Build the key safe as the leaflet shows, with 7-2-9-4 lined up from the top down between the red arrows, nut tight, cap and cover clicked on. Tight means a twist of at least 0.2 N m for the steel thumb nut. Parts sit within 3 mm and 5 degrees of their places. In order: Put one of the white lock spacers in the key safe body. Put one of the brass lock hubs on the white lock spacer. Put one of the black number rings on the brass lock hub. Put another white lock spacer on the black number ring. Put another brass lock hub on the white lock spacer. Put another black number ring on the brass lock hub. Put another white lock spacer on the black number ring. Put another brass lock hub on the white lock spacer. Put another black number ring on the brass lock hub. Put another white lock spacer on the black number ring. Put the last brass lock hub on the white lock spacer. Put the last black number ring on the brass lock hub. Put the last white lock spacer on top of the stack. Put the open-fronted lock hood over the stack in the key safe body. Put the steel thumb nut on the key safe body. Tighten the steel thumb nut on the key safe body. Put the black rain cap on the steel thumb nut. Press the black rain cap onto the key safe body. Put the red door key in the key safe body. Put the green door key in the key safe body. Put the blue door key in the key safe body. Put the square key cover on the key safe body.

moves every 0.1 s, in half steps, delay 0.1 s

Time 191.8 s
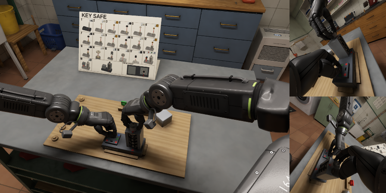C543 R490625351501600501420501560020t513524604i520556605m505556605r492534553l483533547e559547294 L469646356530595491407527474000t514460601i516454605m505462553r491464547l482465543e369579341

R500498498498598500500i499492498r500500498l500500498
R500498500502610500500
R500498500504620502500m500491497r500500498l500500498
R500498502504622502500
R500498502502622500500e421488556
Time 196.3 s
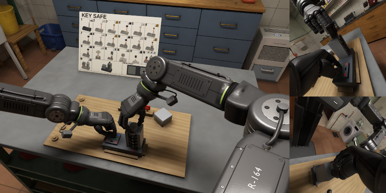C543 R490624351501600500406501465023t512522604i520557606m506558606r492534555l482532550e557571307 L469646356530595491407527474000t513459601i516454605m505462553r491464547l482465543e369578341

R502500498502618502500t502516495i499492497m499491496
R500498498502622502500i499492498l501500498e525420447
R500498498500620504500t502515496i499490498m500491497r500500498l501500498e492388461
R500496498500612504500r500500498e465378475
R500498496500600504500r500500498l500500498e465410487
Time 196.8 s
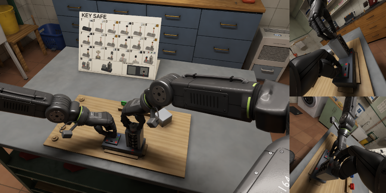C543 R490625351501600500416501555020t513524604i520556605m505556605r492534552l483533547e562551295 L469646356530595491407527474000t513459601i516454605m505462553r491464547l482465543e369578341

R499500494500596502500r500500498l500500498e488476499
R500500498500604502500
R500498500502614502500t502515495r499500498l500500498
R500498500504620500500
R500498500502622500500e437496554
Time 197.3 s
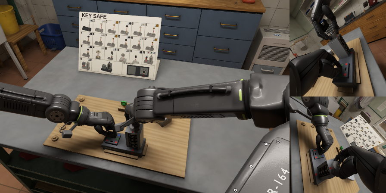C543 R490625350500600499477501597019t512524604i521556605m505556605r492533549l482533544e558549298 L469646356530595491407527474000t513459601i516454605m505462553r491464547l482465543e369578341

R500498500502624500500r500501499l500501499e411474559
R500500500500624500500e377442552
R500500500500622498500e357428542
R500498498500608496500e366438529
R500498498500572496500t503516495r500501499l500501499
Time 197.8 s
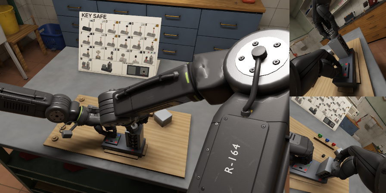C543 R490625351499600500559501581020t512523604i520555605m505555605r492534548l482534543e535539307 L469646356530595491407527474000t513459601i516454605m505462553r491464547l482465543e369578341

R502498498
R502498498500512498500
hold
hold
R502500498500498500500t503514496i498493498m500494498r500501500
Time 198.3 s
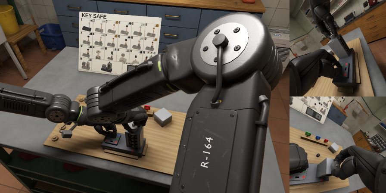C543 R490625351500600500571500570020t512523604i520555605m505555605r492535547l482535542e529537308 L469646356530595491407527474000t513459601i516454605m505462553r491464547l482465543e369578341

R502500498500494500500t501506498i499497499m500497499
R502498498500480500500t500499500i500501500m500501500r500499500
R502498498500460500500t500499500r500499500e527494485
R502498498500426502500t500498500i500502500m500502500
R502500498500396502500t500498500i500502500m500502500e578500460
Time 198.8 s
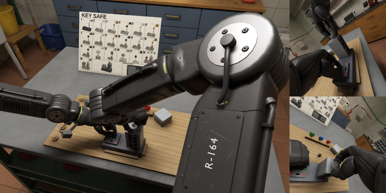C543 R490625351500600500555500583024t513521604i520557605m505557605r492535547l482535542e534537306 L469646356530595491407527474000t513459601i516454605m505462553r491464547l482465543e369578341

R502500498500376500500t499496500i500504500m500504500e612528455
R502498496500368500500m500503500e628554451
R504498498500366500500i500503500r500500502l500500501e628574449
R504498498500370502500t500499500m500501500r500499503l500499502e606574453
R504500500502376502500l500498505
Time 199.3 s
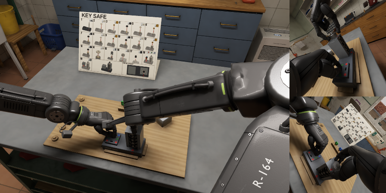C543 R490625350502600498467502594031t512517604i520561605m505561605r492535549l482534543e557546297 L469646356530595491407527474000t513459601i516454605m505462553r491464547l482465543e369578341

R502498502502386504500r500499505l500499503e552556479
R502498504502390504500l500500502e546582494
R500498504500388504500l501500501
R502498502500382504500r500500503
R500498500498374504500r500500502l500500501
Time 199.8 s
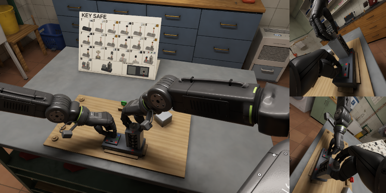C543 R491625351503600500408502539032t512517604i520562605m505561605r492533554l482533547e565562296 L469646356530595491407527474000t513459601i516454605m505462553r491464547l482465543e369578341

R500498498498368504500l500500501e465576556
R498498498498364504500l500500501
R496498498498374504500l501499502e430522567
R496498498498412502500l500500501
R498498496498454502500l500500502e465488528
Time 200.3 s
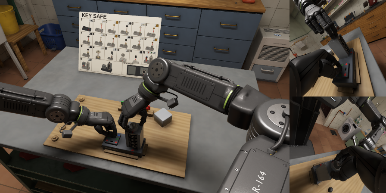C543 R490625351500600501409501457032t512517604i520562605m505561605r492533555l482533549e558573305 L469646356530595491407527474000t513459601i516454605m505462553r491464547l482465543e369578341

hold
hold
hold
Ri500499500
R500500500500502498500t500505500i500495500m500495500
R500500498500504498500
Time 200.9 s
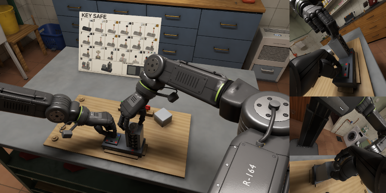C543 R490624351500600500415500447032t512517604i520561605m505561605r492533555l482533550e554571309 L469646356530595491407527474000t512459601i516454605m505462553r491464547l482465543e369579341

R500500498500512500500i500495500
R500498498500526500500t500504500i500496500m501500500
R502500498500556500500t501500500i500499500m500499500
R502500500500588500500t501507499i499497499m500496499r500500499l500500499e548476453
R502500498500610500500t502513496i499494498m499492497r500500498l500500498
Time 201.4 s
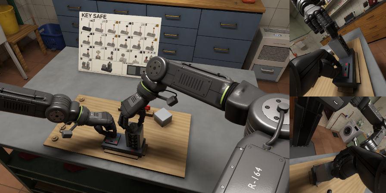C543 R490625351501600500406501465023t512522604i520557606m505558606r492533555l482533550e557571306 L469646356530595491407527474000t512459601i516454605m505462553r491464547l482465543e369579341

R502498498502618502500t502516495i498491497m500491496r500500497l501500498
R500498498502622502500l501500498e523422449
R498498498502620502500t501515495i498489497m500491497r500500498l501501498
R500496498500610504500r500500498e467380475
R500498496500600504500r500500498l500500498e469416487
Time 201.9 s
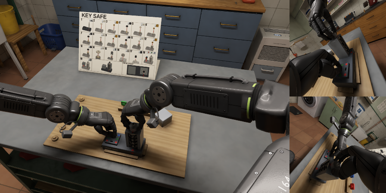C543 R490625351502600500416501555020t513524604i520556605m505556605r492533552l483534547e562552295 L469646356530595491407527474000t512459601i516454605m505462553r491464547l482465543e369578341

R500498496498596502500i499490497r500500498l500500498e490480499
R500498498500604502500 Lt502494498i500513494
R502498500502614500500r500500498l500500498 Lt501500500i498507497r500500501
R500496500504622500500 Lt501502501i498505498m500500502r500501502l500501502
R500498500504624500500e437494556 Lm500501503r500501503
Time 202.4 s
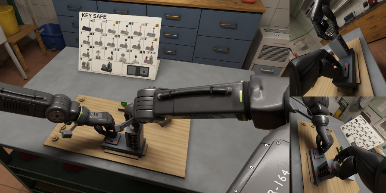C543 R490625350500600499468501595019t512525604i521556605m505557605r492533549l482533545e560550296 L469646356530595490407527474000t512459601i515453605m505462553r492464547l482465543e369578341

R500498500502622500500m500490497r499501499l500501499e407466557 Ll501501503
R500498500500622500500e370430549 Lm500500502r500501502
R500498498500622498500e345412537 Lm500500502
R500498498500608496500e362432528
R502498498500574496500t503516496m499491497r500501499l500501499
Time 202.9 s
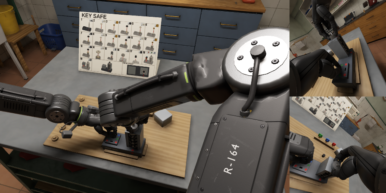C543 R490625351499600500559500581019t512524604i521555605m506556605r491534548l482534543e534538307 L469646356530595490407527474000t512460601i514453605m505463557r492466551l482466546e369578341

R502498498
Rt503514496i498492498m500492497
Rt502511497i498494499m500494498r500501499
Rt502512496i498493498
Rt501509497i498494498m500495498
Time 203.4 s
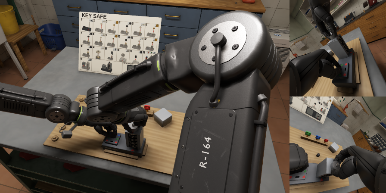C543 R490625351500600500571500570020t513524604i521556605m505556605r492535547l482535543e529537308 L469646356530595490407527474000t512460601i514453605m505463558r492466551l482466546e369578341

R502498498500498500500t500504499i500497499m500498499
R502498498500496500500t499500500i501500500m501500500r500499500
R502498498500482500500t500499500i500501500m500501500
R502498498500464500500t500498500i500502500m500502500
R502500500502432500500t500498500i500502500m500502500e546494475
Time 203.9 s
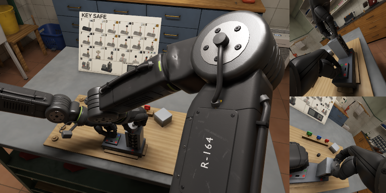C543 R490625350501600500565500576024t513522604i521558605m505558606r492535547l482535543e531537308 L469646356530595491407527474000t512460601i514453605m505463558r492466551l482466546e369578341

R502500500500402502500t500496500i500504500m500504500r500500501
R500500498500380502500i499504500r500498502l500499501e610528457
R502498498500368502500t500497500r500499505l500498504e634556451
R502498498502366502500i499501500l501497504e630570449
R504500498502368502500r500502505l501499505e608568451
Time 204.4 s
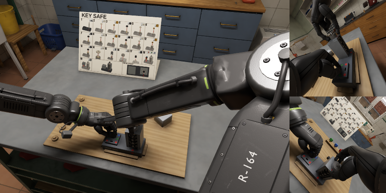C543 R490625350501600499489501599032t513518604i520562605m505562606r492533551l482533546e551542299 L469646356530595491407527474000t512460601i514453605m505463558r492466551l482466546e369578341

R504500500502376502500r500500504e573550463
R502498502502386502500r500501503e550544477
R501496506502394502500r500500502l500500502e547576491
R501496506502390504500r500500501
R502500502500382504500
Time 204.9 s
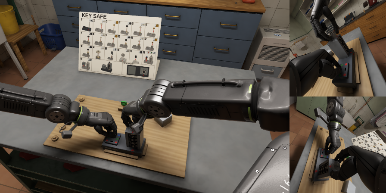C543 R490625350502600500423502564032t513517604i520562605m505562606r492534555l482533549e562551294 L469646356530595491407527474000t512460601i514453605m505463558r492466551l482466546e369578341

R502500500498372504500
R500500498498366504500
R498498498498364504500e446554566
R496498498498368504500e430526569
R496498498498404502500
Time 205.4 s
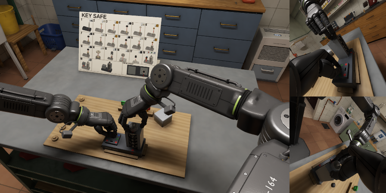C543 R491625351501600501405501468032t513517604i520562605m505562606r492534555l482533550e559572305 L469646356530595491407527474000t512460601i514453605m505463558r492466551l482466546e369578341

R496498498498446502500
R500500498498480500500
hold
hold
hold
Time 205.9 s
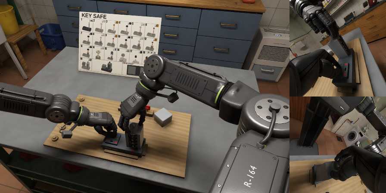C543 R490625350500600500415500447032t513517604i520562605m505562606r492534555l482533550e554572309 L469646356530595491407527474000t512460601i514453605m505463558r492466551l482466546e369578341

R500498500500502500500t500504501i500494500m500494500
R500498500500506500500
R500498500500512500500t500505500i500494500m500494500e504490496
R500500500500526500500t500502499i500499499m500498499
R502500500500556500500t500506498i499497499m500497498
R502500500500588500500t500512496i499495498m500494497r500500498l500500498e548476453
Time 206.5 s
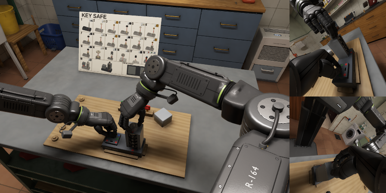C543 R490625351500600500409500459023t513522604i520557605m506557606r492534555l482533550e557571306 L469646356530595491407527474000t512460601i514453605m505463558r492466551l482466546e369578341

R502500498500610500500t501517495i499491498m499490496
R502500498500618500500r500500497l501500498
R500498498500620502500l501500498e525422449
R500498500502620502500t503514496r500500498
R500498498502610504500r500500498l500500498
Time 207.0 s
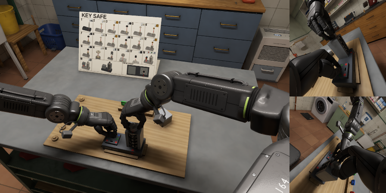C543 R490625351502600500408502540020t513524604i521556605m505556605r492534552l483533547e564558296 L469646356530595491407527474000t512460601i514453605m505463558r492466551l482466546e369578341

R500498496500598504500r500500498l500500498e462406486
R500500496498592502500e482462498
R500500498500602502500t501515496r500500498l500500498
R500498500502612500500
R500498500504620500500
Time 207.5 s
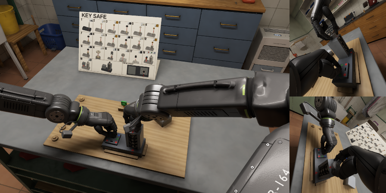C543 R490625350501600499459501591019t513525604i521556605m504556605r492534549l482533544e559548296 L469646356530595491407527474000t512460601i514453605m505463558r492466551l482466546e369578341

R500498500502622500500t502513496i498490497r500501498l500501499e439500554
R500500500502624500500e413476557
R500500500500622500500e378442550
R500500498500622498500e355426540
R500498498500612498500t502515495i498492497r499501499l500501499
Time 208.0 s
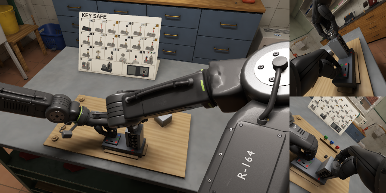C543 R490625351499600499544501590019t513523604i521555605m505555605r492535548l482534543e541541306 L469646356530595491407527474000t512460601i514453605m505463558r492466551l482466546e369578341

R500498498502576496500m501493498e416474522
R502498498500540498500
hold
hold
hold
